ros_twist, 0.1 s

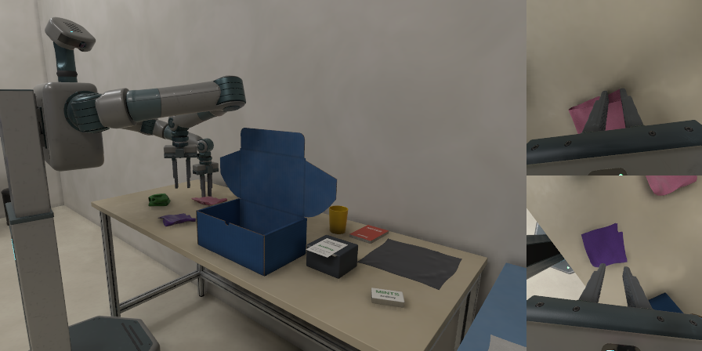R 410 -140 162, 0 0 -100, 86 -50 0, 37. L 661 111 17, 0 0 -100, 100 4 0, 25. Base. Camera -204 -1446 528, 61 76 -23, 78 -62 0

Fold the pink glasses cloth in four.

right_twist: {linear: {x: 0.000, y: 0.000, z: 0.000}, angular: {x: 0.00, y: 0.00, z: 0.00}}
right_gripper: {position: 0.037}
left_twist: {linear: {x: 0.000, y: 0.000, z: -0.010}, angular: {x: 0.00, y: 0.00, z: 0.00}}
left_gripper: {position: 0.025}
cmd_vel: {linear: {x: 0.000, y: 0.000}, angular: {z: 0.00}}
